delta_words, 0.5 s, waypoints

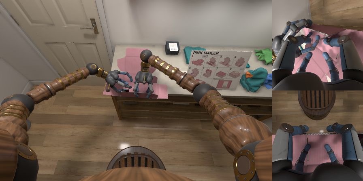R 51 819 489, -6 88 -46, -66 32 68, 90, tips 0 -55 179, 55 0 179, -1 55 179, -53 0 179. L -61 788 540, 81 58 -6, -47 60 -65, 64, tips 0 41 178, 43 0 179, 0 -43 179, -43 0 179. Base. Head 0 58. Camera 1678, 0 85 53, 100 0 0

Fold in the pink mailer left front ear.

R left 1 down 10 near 3 tipnear 1 tipleft 1 open 6t500500499i500500499m499507501r476506503 L left 60 away 20 ccw 1 open 2t500502501i500500499m500500500r499500499 B499500500
